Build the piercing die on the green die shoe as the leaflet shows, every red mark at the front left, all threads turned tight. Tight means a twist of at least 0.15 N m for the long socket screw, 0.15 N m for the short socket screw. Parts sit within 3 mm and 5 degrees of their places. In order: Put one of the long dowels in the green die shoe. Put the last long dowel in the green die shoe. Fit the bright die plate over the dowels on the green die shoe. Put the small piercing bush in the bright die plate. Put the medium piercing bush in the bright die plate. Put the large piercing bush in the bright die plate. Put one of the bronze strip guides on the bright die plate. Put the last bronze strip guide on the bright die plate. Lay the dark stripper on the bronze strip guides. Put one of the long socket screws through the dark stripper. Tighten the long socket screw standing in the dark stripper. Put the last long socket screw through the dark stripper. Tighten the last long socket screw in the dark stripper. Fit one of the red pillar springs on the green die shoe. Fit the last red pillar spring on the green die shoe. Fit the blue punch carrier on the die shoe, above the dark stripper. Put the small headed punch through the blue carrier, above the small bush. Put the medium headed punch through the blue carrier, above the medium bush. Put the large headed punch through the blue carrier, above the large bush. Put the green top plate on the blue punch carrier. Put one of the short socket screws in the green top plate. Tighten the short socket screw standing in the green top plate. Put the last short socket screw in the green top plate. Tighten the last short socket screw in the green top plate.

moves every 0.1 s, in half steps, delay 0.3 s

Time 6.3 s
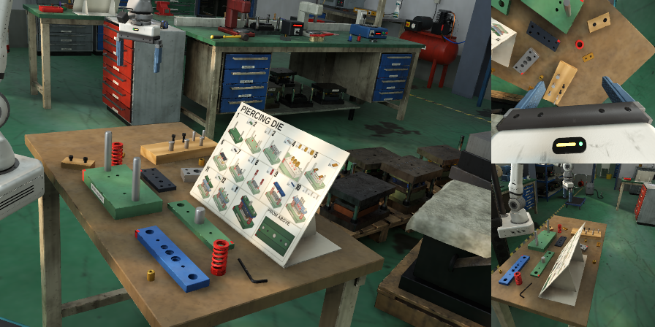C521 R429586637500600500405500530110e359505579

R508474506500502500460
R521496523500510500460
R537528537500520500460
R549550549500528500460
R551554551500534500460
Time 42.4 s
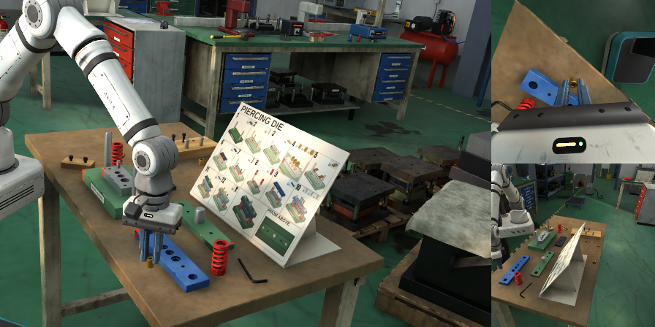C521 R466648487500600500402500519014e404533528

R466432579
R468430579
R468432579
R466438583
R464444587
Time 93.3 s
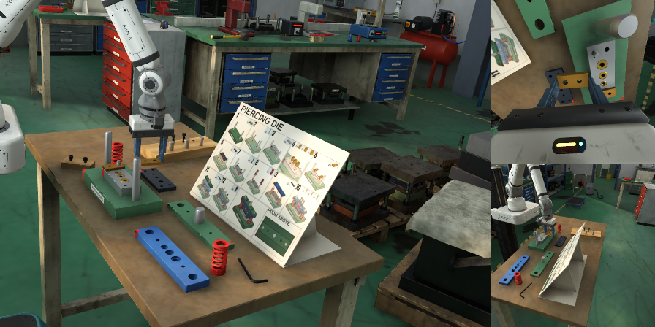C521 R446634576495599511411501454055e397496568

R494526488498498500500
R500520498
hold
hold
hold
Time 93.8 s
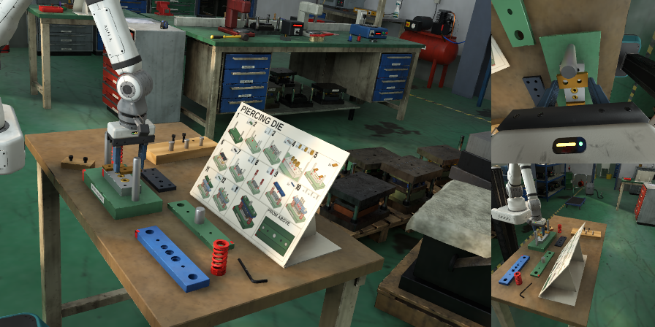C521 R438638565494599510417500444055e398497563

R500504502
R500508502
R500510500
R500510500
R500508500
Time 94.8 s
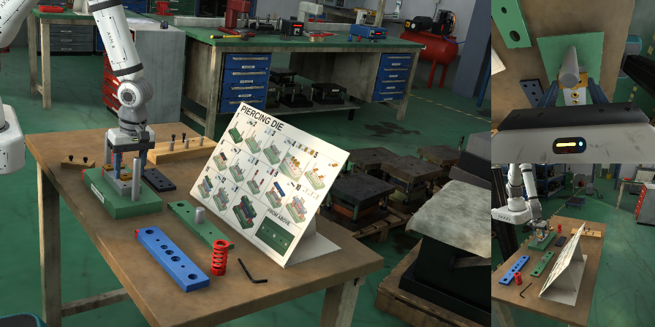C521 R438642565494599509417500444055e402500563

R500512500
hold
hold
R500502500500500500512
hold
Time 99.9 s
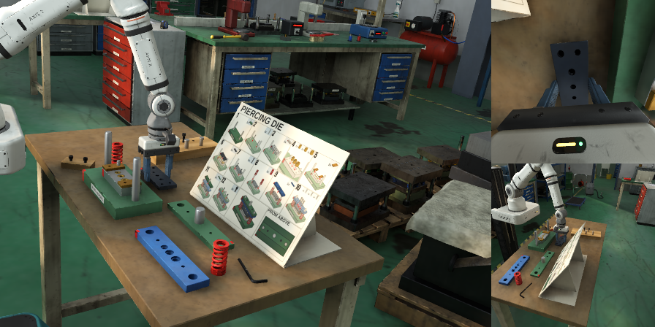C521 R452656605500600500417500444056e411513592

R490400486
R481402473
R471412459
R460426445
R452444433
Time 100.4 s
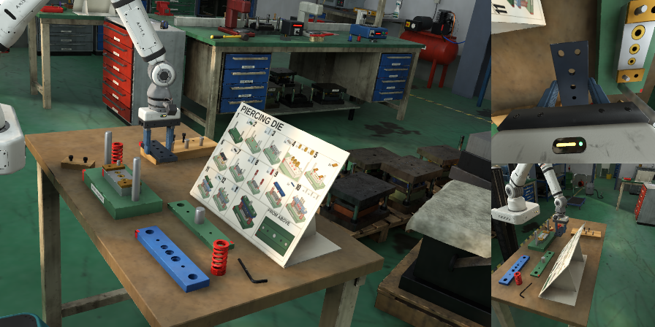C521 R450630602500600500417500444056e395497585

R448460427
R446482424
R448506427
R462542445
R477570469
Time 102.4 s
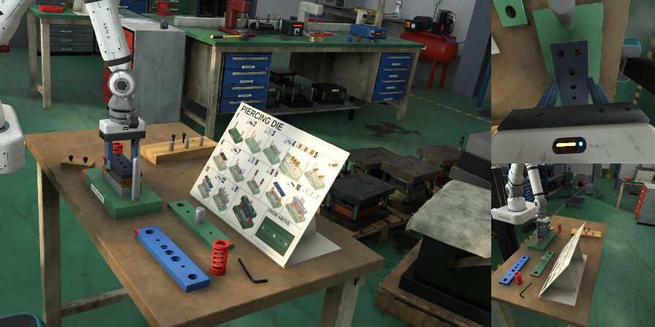C521 R431640576500600500417500444056e396496573

R498514500
hold
R500498500
hold
hold
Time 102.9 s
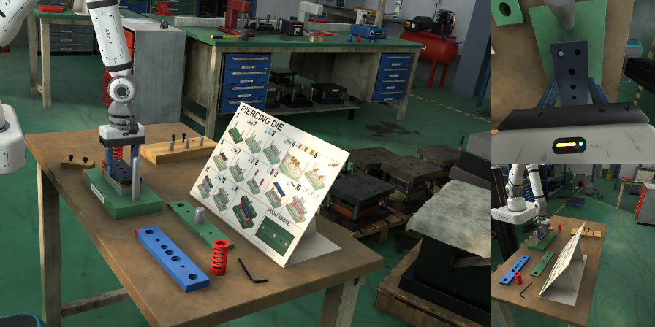C521 R431644576500600500417500444056e399498573

R500502500500500500511
hold
hold
hold
R498490500
R498474500
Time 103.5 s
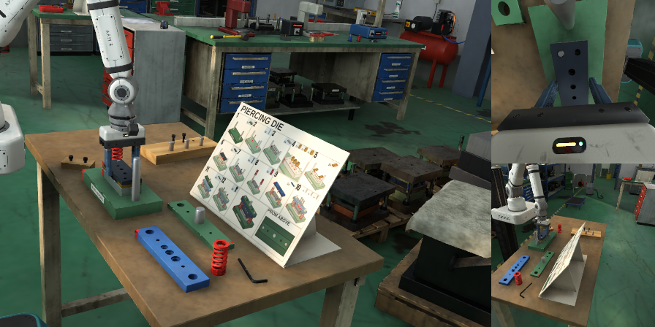C521 R431644576500600500417500444067e399498573

R502462512500502500500
R509458532500504500500
R520466559500510500464
R528484583500518500500
R531496597500524500500
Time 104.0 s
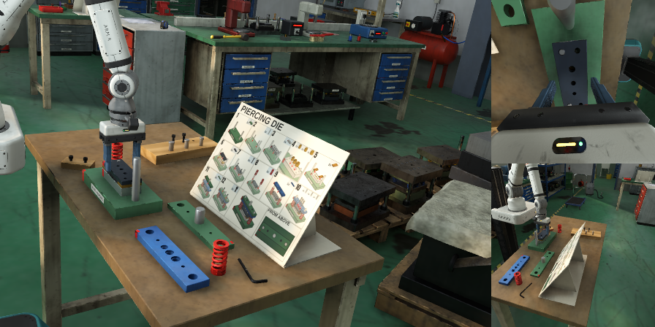C521 R432639578500600500416500445067e393494575

R533498601500526500500
R533498601502528500500
R531498601502530500500
R531498599502532500500
R533498599500534500500
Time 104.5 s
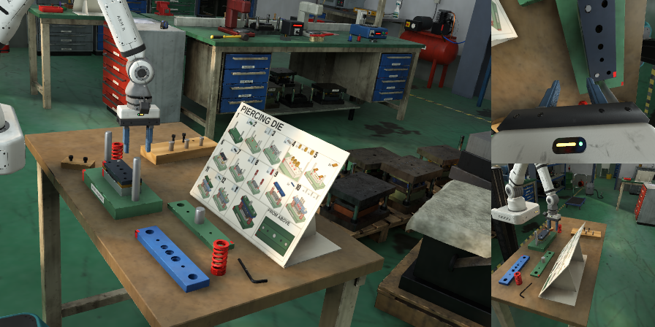C521 R441635604500600499406500465037e395497588

R533498599500534500500
R531498601502534500500
R531498601502534500500
R531498599500532500500
R533498599500530498500
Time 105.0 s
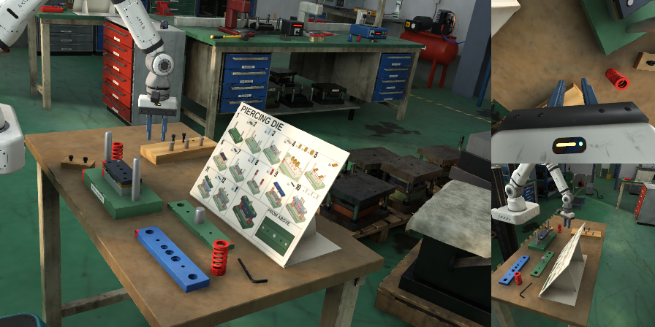C521 R449635628500600499400500492031e398504602

R533498599502530498500
R531498599502528500500
R531498597500524500500
R528504587500518500500
R522516569502514500500
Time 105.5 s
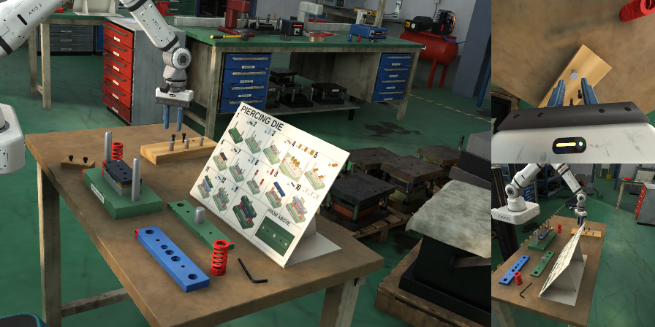C521 R458635655500600499402500522031e402516616

R515524544502508498500
R505528520
R500522504
R500510498
hold
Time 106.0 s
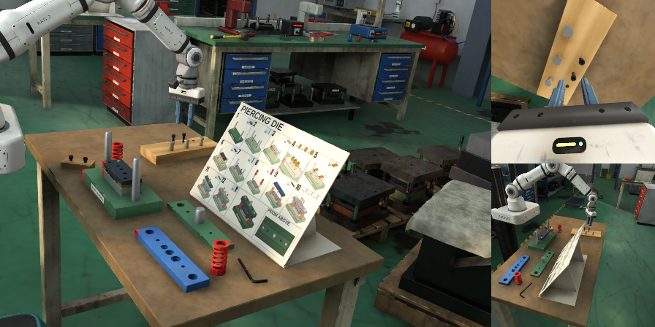C521 R464638673500600499406500535031e405527625

hold
hold
R500514500
R500526500
R500530500
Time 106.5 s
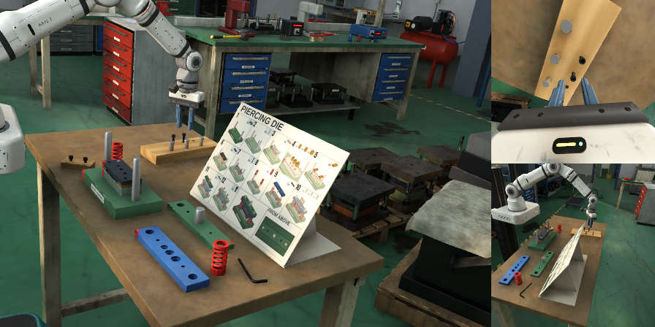C521 R464641673500600499406500535031e405528625

R500524500
R498514498
hold
R500500500
R500498500500500500469
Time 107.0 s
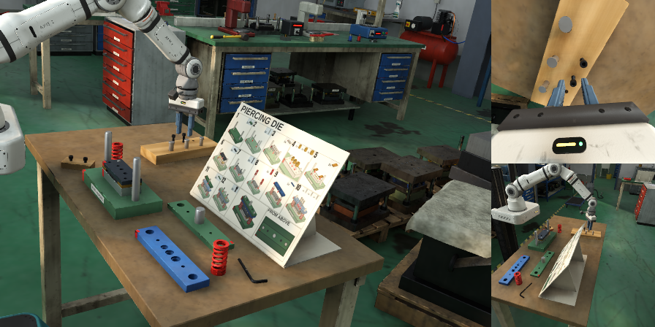C521 R463647673500600499406500535031e407532626

hold
hold
R500500500
hold
hold
hold
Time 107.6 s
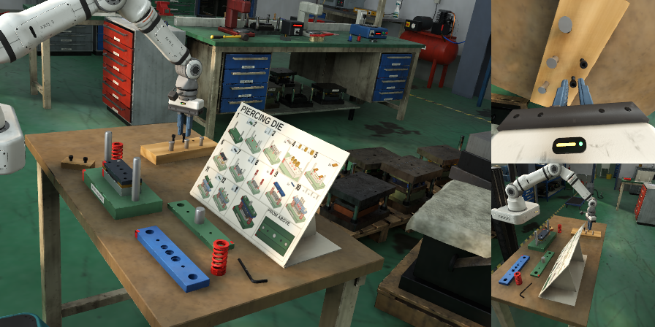C521 R464647673500600499406500535012e407532626

hold
R500484500
R500468500
R498458500
R498452498
R494442488500498500500
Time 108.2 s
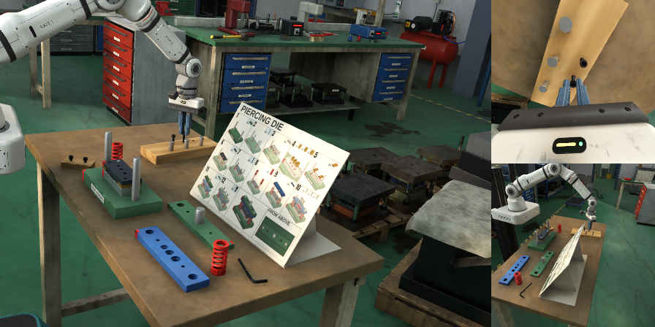C521 R464644673500600499406500535011e406530625

R487434474500492502500
R473438447500482502500
R464446425500472500500
R458452415500466500500
R458454415498462500500
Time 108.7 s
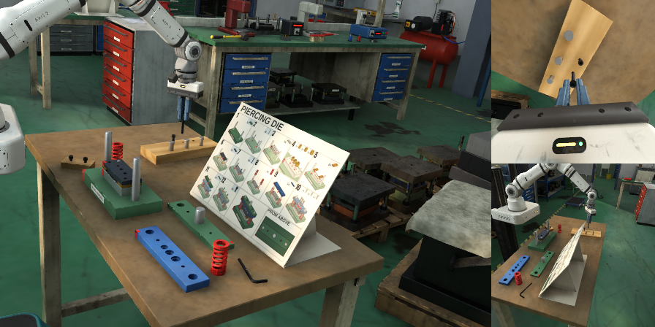C521 R460627665500600500403500525011e401517619

R460460419498462500500
R462466423498462502500
R464472425500462502500
R466478427500462500500
R464482427498462500500
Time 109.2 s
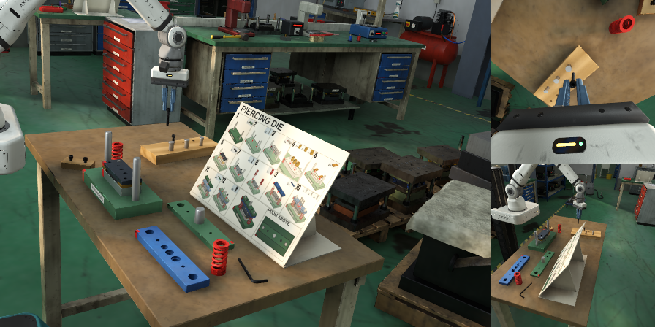C521 R450617646500600500400500494011e390500604

R464486427498462500500
R464492425500462500500
R464498425500462500500
R462502423498462500500
R462506423498462500500
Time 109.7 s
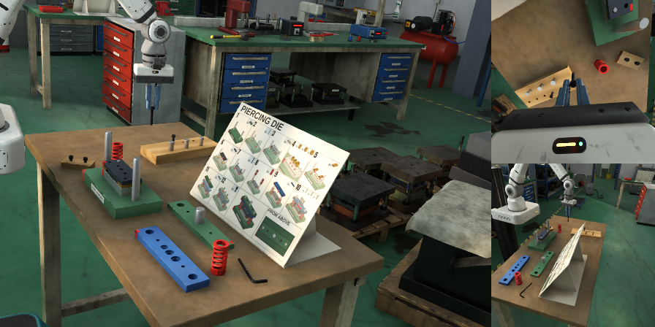C521 R439613623500600500410500456011e381490592

R460512419500462500500
R458518413500464502500
R459522411498464500500
R459526411498466500500
R462530423498474500500
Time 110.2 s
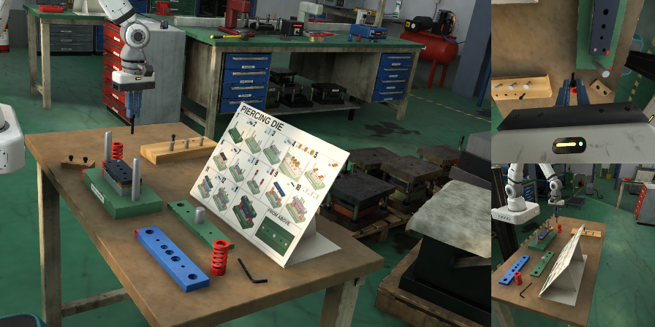C521 R428616601500600501431500428011e374485582

R472536441498482500500
R485536470
R496532490
R500520500500500500500
R500506500
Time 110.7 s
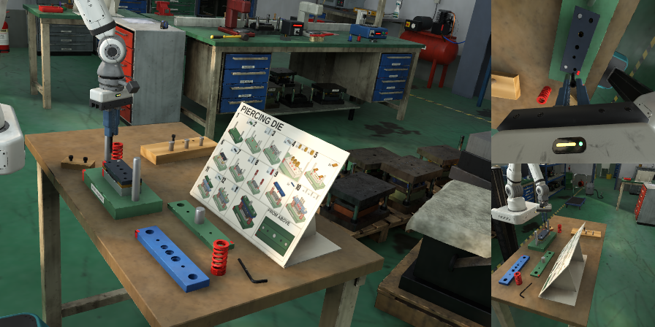C521 R421624586500600500445500417011e375485576

hold
hold
R502506500
R502512502
R502512502
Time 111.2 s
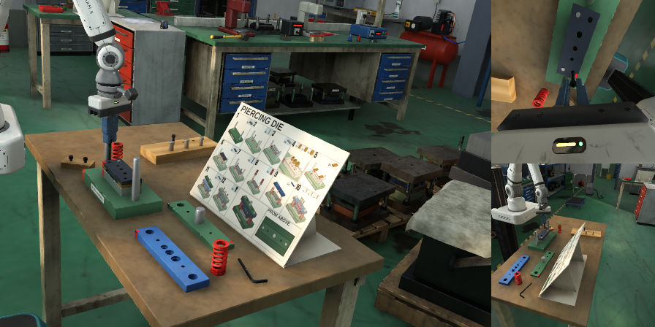C521 R421626586500600500445500417011e377486577

R500510500
R500512500
R500514500
hold
hold
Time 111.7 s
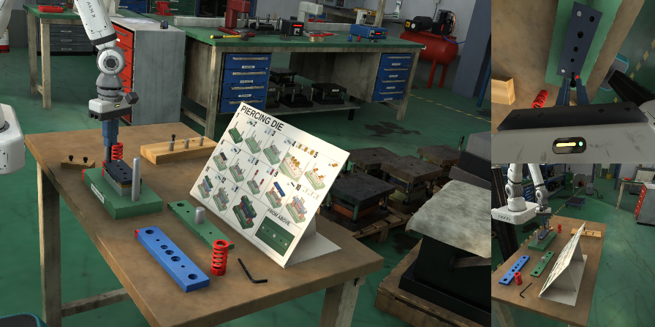C521 R421630586500600500445500417011e381487578

hold
hold
R500516500
R500532500
R500538500
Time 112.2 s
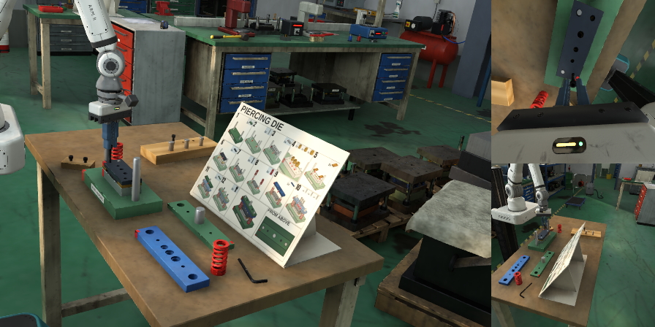C521 R421631586500600500445500417011e382488578

R500534500
R500526500
R500518500
hold
hold
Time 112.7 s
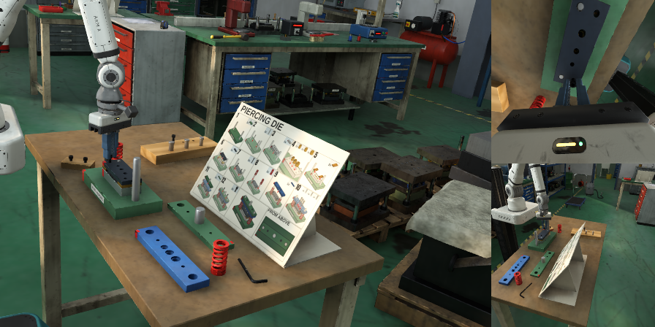C521 R421639586500600500445500417012e390493580

R502506502502548500500
R502506502502596500500
R502504502502616500500
R502504502502618500500
R502504502502618500500
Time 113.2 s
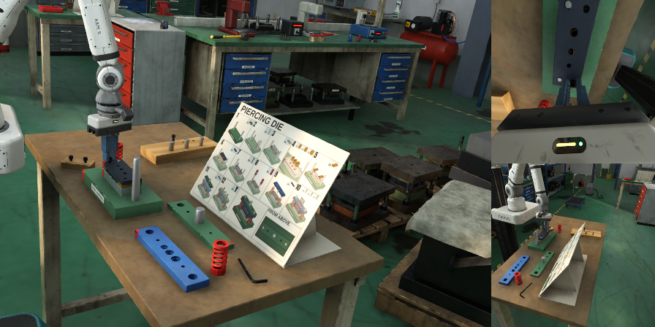C521 R421640586500600500420500440011e391493580

R502504502502618500500
R502504502502618500500
R502504502502618500500
R502504502502618500500
R502504502502620500500
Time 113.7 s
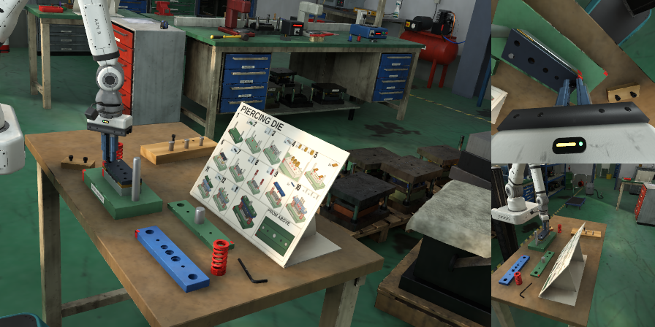C521 R421640586500600500410500543011e391493580

R502504502502620500500
R502504502502618500500
R502504502502618500500
R502504502502618500500
R502504502502618500500
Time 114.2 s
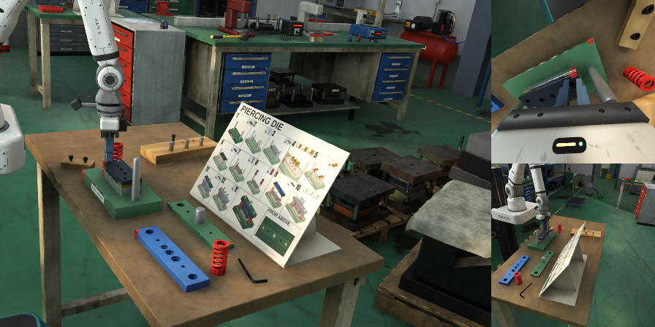C521 R421640586501600500498500600011e391493580

R502504502504618500500
R502504502504618500500
R502504502502618500500
R502504502500618500500
R502504502502618500500
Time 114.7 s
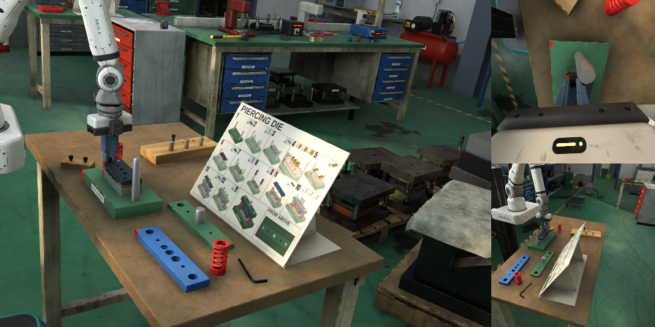C521 R421640586500600500592500538011e391493580

R502504502502618500500
R502504502500618500500
R502504502500618500500
R502502502502610500500
R502502502502570500500
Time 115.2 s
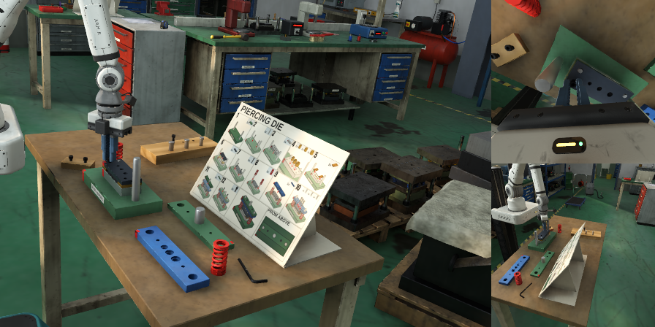C521 R421640586500600500583500445011e391493580

R504502502500528500500
hold
hold
R504502502502498498510
R502502502502488498500
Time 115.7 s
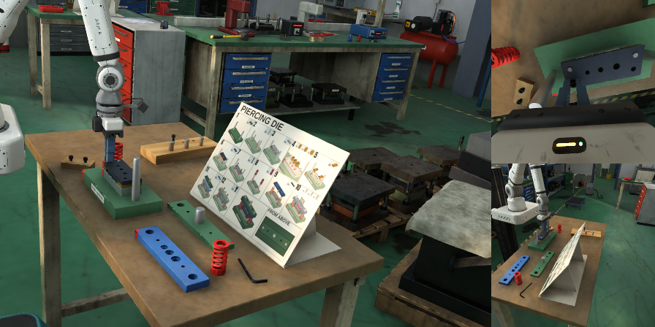C521 R421640586500600500544500410011e391493580

R502504502500446500500
R498502500498404500500
R498498498498384500500
R500498500500380500500
R500500500500380500500
